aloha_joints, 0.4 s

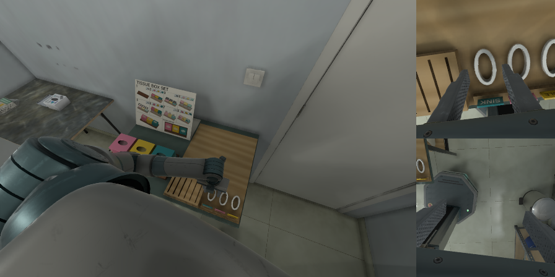R joints 105 69 -70 139 -60 107 -104, 352 -331 550, 0 0 -100, 0 -100 0, 128. L joints 16 33 -61 124 30 -101 79, 334 145 58, 0 0 -100, 20 -98 0, 55. Torso joints 922. Base. Camera 117 36 838, 50 30 -81, 52 -86 0
[0.281, 0.581, -1.057, 2.168, 0.528, -1.756, 1.381, 0.43, 1.835, 1.207, -1.224, 2.428, -1.043, 1.872, -1.822, 1.00, 0.922, 0.000, 0.000, 0.000]

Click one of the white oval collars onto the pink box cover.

[0.281, 0.577, -1.060, 2.159, 0.526, -1.754, 1.376, 0.43, 1.834, 1.207, -1.224, 2.427, -1.043, 1.871, -1.823, 1.00, 0.922, 0.000, 0.000, 0.000]
